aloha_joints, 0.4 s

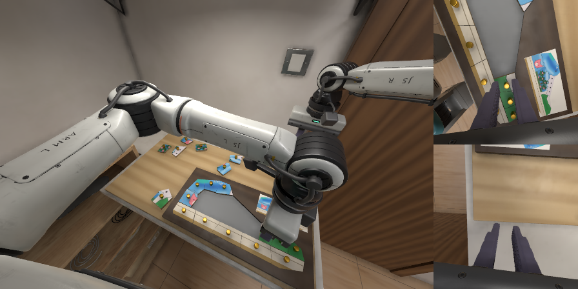R joints 114 21 -125 70 -59 75 54, 565 -166 96, 0 0 -100, 27 96 0, 24. L joints 93 0 -91 104 -87 88 -5, 308 -74 61, 0 0 -100, 95 -33 0, 24. Torso joints 346. Base. Camera 151 20 462, 72 18 -67, 24 -97 0
[1.629, 0.002, -1.591, 1.817, -1.524, 1.539, -0.089, 0.18, 1.987, 0.360, -2.179, 1.222, -1.031, 1.317, 0.941, 0.18, 0.346, 0.000, 0.000, 0.000]

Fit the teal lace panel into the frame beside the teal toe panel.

[1.641, 0.247, -1.575, 2.020, -1.508, 1.555, -0.131, 0.18, 1.987, 0.360, -2.179, 1.222, -1.031, 1.317, 0.941, 0.18, 0.346, 0.000, 0.000, 0.000]
